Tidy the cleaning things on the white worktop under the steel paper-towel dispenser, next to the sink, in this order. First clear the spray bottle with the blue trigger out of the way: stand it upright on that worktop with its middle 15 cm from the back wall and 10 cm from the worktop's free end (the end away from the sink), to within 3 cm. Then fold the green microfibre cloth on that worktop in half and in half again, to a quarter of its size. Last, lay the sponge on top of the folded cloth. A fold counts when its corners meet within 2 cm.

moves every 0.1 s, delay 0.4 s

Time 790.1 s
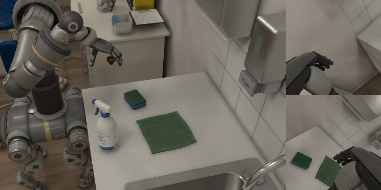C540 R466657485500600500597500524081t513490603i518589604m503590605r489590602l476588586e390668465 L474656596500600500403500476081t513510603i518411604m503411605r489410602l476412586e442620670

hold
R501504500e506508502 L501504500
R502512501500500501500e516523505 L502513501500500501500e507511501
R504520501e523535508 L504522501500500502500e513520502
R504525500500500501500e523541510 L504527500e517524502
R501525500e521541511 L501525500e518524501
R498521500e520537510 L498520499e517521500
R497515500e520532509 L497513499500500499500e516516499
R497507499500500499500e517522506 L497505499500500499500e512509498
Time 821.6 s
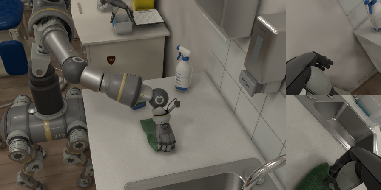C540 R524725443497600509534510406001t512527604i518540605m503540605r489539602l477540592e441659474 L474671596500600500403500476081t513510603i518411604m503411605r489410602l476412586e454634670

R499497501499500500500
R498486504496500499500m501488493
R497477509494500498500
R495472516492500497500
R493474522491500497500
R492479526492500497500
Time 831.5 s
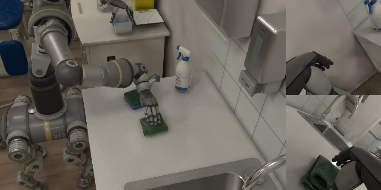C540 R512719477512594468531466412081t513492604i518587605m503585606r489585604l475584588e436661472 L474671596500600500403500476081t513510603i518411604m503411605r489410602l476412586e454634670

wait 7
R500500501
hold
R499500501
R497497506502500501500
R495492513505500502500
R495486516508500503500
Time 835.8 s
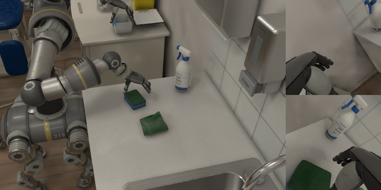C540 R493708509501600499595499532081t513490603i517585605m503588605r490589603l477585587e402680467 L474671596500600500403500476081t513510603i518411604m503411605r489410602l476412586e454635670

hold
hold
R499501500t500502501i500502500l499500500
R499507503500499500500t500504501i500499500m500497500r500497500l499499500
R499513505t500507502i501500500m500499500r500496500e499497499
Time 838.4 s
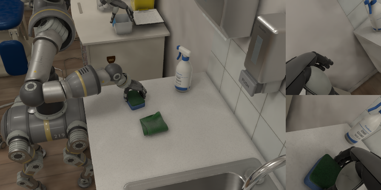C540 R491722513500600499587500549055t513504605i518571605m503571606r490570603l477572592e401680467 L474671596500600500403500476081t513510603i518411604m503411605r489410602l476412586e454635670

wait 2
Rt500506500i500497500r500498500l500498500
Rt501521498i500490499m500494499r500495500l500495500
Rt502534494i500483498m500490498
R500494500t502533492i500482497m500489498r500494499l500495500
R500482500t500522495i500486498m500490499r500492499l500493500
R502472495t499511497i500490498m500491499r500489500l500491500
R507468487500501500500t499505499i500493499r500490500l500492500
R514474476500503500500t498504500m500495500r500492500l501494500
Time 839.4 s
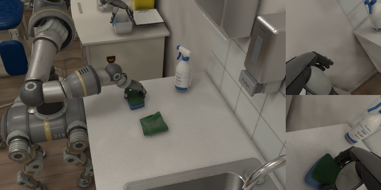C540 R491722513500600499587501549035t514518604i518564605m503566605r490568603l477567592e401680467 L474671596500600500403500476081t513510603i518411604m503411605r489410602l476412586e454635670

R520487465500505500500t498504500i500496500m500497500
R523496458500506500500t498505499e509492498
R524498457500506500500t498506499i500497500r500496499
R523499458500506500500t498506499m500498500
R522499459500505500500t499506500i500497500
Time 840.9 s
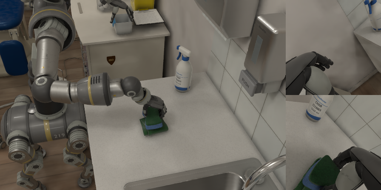C540 R512714475500600500594500534040t514508605i518562605m503560605r489557603l477557592e413675466 L474671596500600500403500476081t513510603i518411604m503411605r489410602l476412586e454635670

Rt498508500i500497500
Rt498504500i500502500m501504500r500503500l499505501
Rt498495500i500512500m501514501r500516501l499517500
Rt499491500i500517500m500518501r501521500l498523498
Rt499491499i500515499m500517499r501516499l500517497
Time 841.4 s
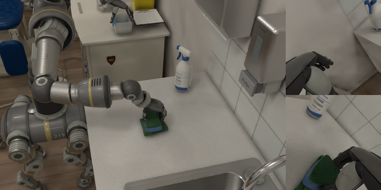C540 R512716475500600500594500533041t514508605i518563606m503560605r489557603l477557592e413675466 L474671596500600500403500476081t513510603i518411604m503411605r489410602l476412586e454635670

Rt499493499i500509499m500511498r501512498l502508498
R500498500t500497499i500503499m500504499r500506499l502504498
R500489500r500502499
R499479501t500501500i500499500e501495499
R496474503m500499500
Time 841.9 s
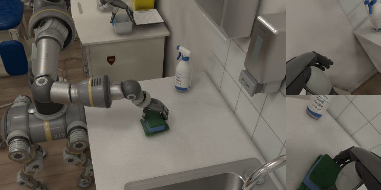C540 R512716475500600500594500533072t513497604i518582605m503582605r490580603l476580590e413675466 L474671596500600500403500476081t513510603i518411604m503411605r489410602l476412586e454635670

R492473506
R484474512
R475475518
R470475520
R470477520
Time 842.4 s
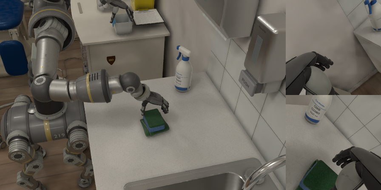C540 R510705476500600500594500533072t513497604i518581605m503582605r490582602l477583589e412674466 L474671596500600500403500476081t513510603i518411604m503411605r489410602l476412586e454635670

R476483517
R484489512
R492494506
hold
hold
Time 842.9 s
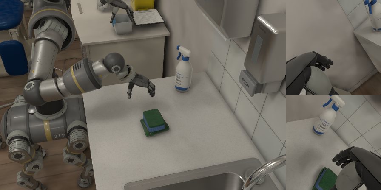C540 R495692486501600499594500533072t513497604i518581605m503582605r490582602l477583588e403680467 L474671596500600500403500476081t513510603i518411604m503411605r489410602l476412586e454635670

hold
hold
hold
hold
hold
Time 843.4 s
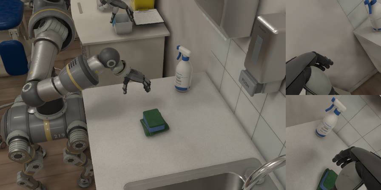C540 R493691488500600500594500533072t513497604i518581605m503582605r490582602l477583588e403680467 L474671596500600500403500476081t513510603i518411604m503411605r489410602l476412586e454635670

hold
hold
hold
hold
hold
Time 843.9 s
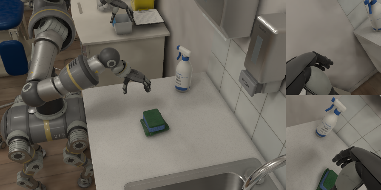C540 R493691488500600500594500533072t513497604i518581605m503582605r490582602l477583588e403680467 L474671596500600500403500476081t513510603i518411604m503411605r489410602l476412586e454635670

done
